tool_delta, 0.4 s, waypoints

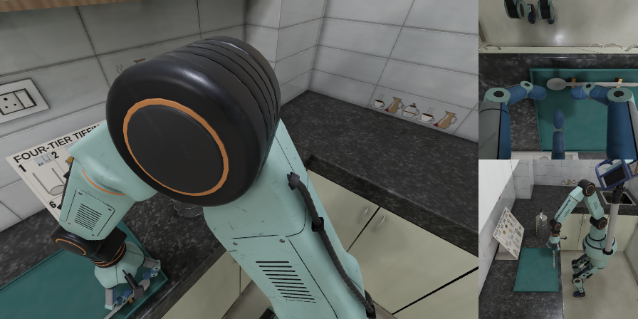R -262 584 196, 0 100 0, -95 0 -31, 39, tips 0 -28 132, 23 13 132, -24 13 132. Base. Camera 656, 0 67 75, 100 0 0

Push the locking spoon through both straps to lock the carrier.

R501498552500500501503t500500500i502501501m498501501
